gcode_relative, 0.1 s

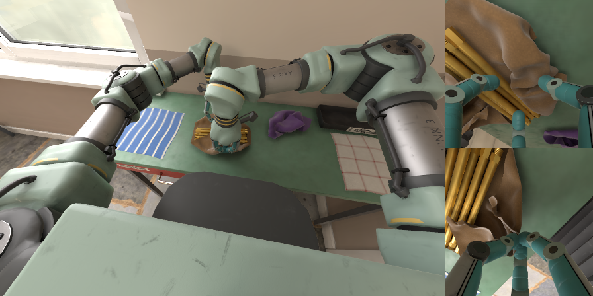R 377 51 824, 7 1 -100, -99 -11 -7, 0, tips 0 -7 147, 7 3 149, -2 4 148. L 558 99 788, -24 -21 -95, 97 2 -25, 56, tips 0 36 147, 31 -18 147, -31 -18 147. Base. Head 10 56. Camera 96 13 1248, 55 10 -83, 17 -99 0

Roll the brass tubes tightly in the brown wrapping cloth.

T1 G91 G1 X0.0 Y0.0 Z0.0 A0.0 B0.0 C0.0 S52.4
T2 G91 G1 X3.2 Y0.3 Z1.4 A1.2 B-1.3 C0.2 S56.0
